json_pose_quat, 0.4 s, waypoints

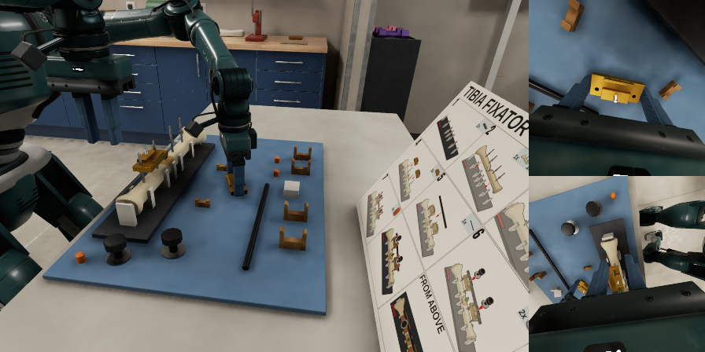R 355 -158 1024, 0 0 -100, -100 -1 0, 28. L 524 14 865, 0 0 -100, -39 92 0, 79. Base. Camera 679 -619 1225, -12 87 -47, 99 15 2
{"right": {"position": [0.355, -0.158, 1.024], "rotation": [0.001, -0.709, 0.705, 0.001], "gripper": 0.028}, "left": {"position": [0.524, 0.014, 0.865], "rotation": [0.000, -0.200, 0.980, 0.000], "gripper": 0.079}, "base": [0.000, 0.000, 0.000]}

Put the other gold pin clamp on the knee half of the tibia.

{"right": {"rotation": [0.001, -0.709, 0.706, 0.001]}, "left": {"position": [0.500, 0.025, 0.920], "rotation": [0.002, -0.420, 0.908, 0.000], "gripper": 0.067}}
